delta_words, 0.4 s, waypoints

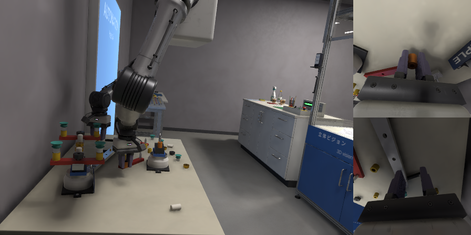R -332 340 1196, 0 100 0, -99 0 13, 33. L -165 381 993, 0 100 0, -85 0 -52, 19. Base. Camera 439, 2 18 98, 100 -10 0

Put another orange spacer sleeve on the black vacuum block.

R right 0 L right 67 up 93 away 104 tipaway 0 close 19
